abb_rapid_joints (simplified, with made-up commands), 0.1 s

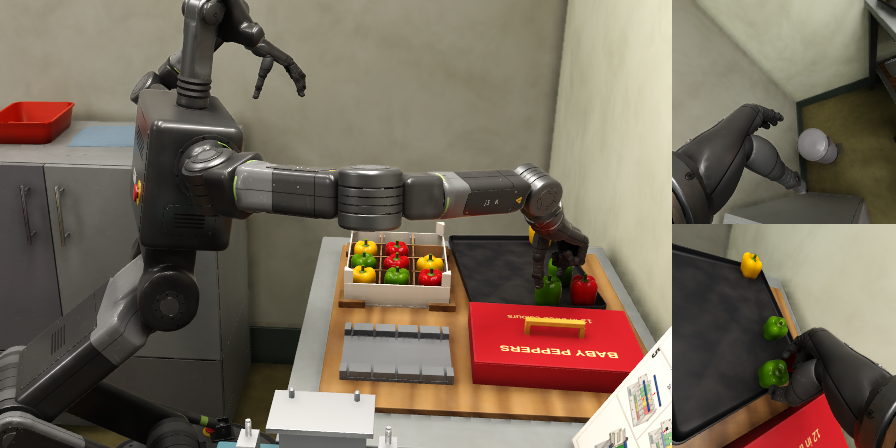R joints 116 57 -114 71 113 -48 -18, 631 -391 876, 0 0 -100, 91 42 0, 32, tips 15 15 124, 15 79 126, 7 43 74, -10 40 66, -21 39 59. L joints -44 80 102 123 96 -99 24, 324 432 1051, 0 0 -100, -100 0 0, 96, tips 15 12 123, 21 -106 124, 4 -106 125, -13 -107 122, -28 -104 102. Torso joints 183. Base. Camera -146 -1572 1517, 28 89 -37, 96 -29 1
T_ROB_R: MoveAbsJ [115.6,57.4,-113.6,71.2,112.6,-48.0,-18.3], v10, fine, tool0;
T_ROB_R: g_MoveTo 31.6;
T_ROB_R: Set_thumb [15.0,14.5,124.5];
T_ROB_R: Set_index [14.8,78.8,125.5];
T_ROB_R: Set_middle [6.6,43.4,73.8];
T_ROB_R: Set_ring [-9.9,40.3,66.2];
T_ROB_R: Set_little [-21.1,38.9,59.1];
T_ROB_L: MoveAbsJ [-44.5,80.4,101.9,123.0,96.3,-99.3,23.9], v10, fine, tool0;
T_ROB_L: g_MoveTo 96.0;
T_ROB_L: Set_thumb [15.0,12.0,123.1];
T_ROB_L: Set_index [21.1,-105.7,124.2];
T_ROB_L: Set_middle [4.0,-106.2,125.3];
T_ROB_L: Set_ring [-12.6,-106.9,121.5];
T_ROB_L: Set_little [-28.2,-104.4,102.2];
Set_torso [183.4];
Set_base [0.0,0.0,0.0];

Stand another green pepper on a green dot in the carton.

T_ROB_R: MoveAbsJ [114.3,57.6,-113.4,71.4,112.3,-46.8,-18.4], v80, fine, tool0;
T_ROB_R: g_MoveTo 31.7;
T_ROB_R: Set_thumb [14.8,14.8,124.4];
T_ROB_R: Set_index [14.8,78.3,125.6];
T_ROB_R: Set_middle [6.6,43.4,73.9];
T_ROB_R: Set_little [-20.7,39.0,59.3];
